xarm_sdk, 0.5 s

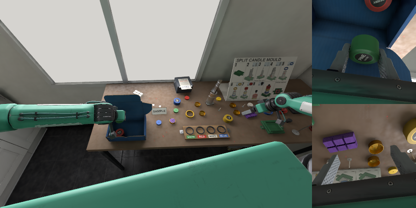R 418 -687 80, 33 1 -94, 0 100 1, 95. L 522 110 126, 46 -8 -89, 18 98 0, 50. Base. Head -12 52. Camera 128 -18 708, 60 -13 -79, -21 -98 0
right.set_servo_cartesian([417.7, -687.1, 80.1, 179.2, 19.4, 179.8])
right.set_gripper_position(733)
left.set_servo_cartesian([521.5, 110.3, 125.9, -180.0, 27.7, 169.8])
left.set_gripper_position(387)
base.move(0.0, 0.0, 0.0)
head.move(-12.1, 52.0)

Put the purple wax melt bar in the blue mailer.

right.set_servo_cartesian([412.5, -743.1, 79.0, 179.4, 19.7, 181.1])
right.set_gripper_position(757)
left.set_servo_cartesian([521.4, 110.6, 126.2, -180.0, 27.7, 169.8])
left.set_gripper_position(326)
base.move(0.0, 0.1, 0.0)
head.move(-12.0, 52.0)
